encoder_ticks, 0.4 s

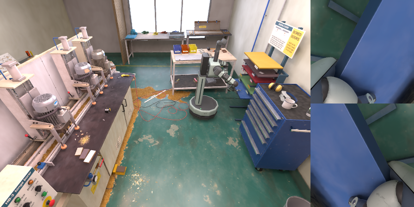R joints 63 22 45 91 -43 60 86, 534 -85 575, 97 17 16, 16 0 -99, 12, tips 13 30 102, 17 55 104, 4 55 104, -10 54 101. L joints 67 22 42 93 -40 62 89, 534 92 578, 97 -18 14, -15 -3 99, 12, tips 13 -29 103, 18 -54 105, 4 -54 104, -11 -53 100. Torso joints 548. Base. Camera -551 -2385 2047, -12 78 -61, 99 12 -4
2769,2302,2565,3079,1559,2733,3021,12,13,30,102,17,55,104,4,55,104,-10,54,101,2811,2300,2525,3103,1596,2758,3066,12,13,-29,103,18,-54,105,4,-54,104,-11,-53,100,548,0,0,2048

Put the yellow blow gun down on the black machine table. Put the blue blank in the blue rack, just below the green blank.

2770,2289,2538,3067,1509,2734,3009,0,16,52,92,17,28,91,5,42,99,-10,46,98,2814,2284,2494,3092,1544,2762,3055,0,15,-56,89,16,-25,89,4,-37,96,-10,-47,98,549,21,0,2049
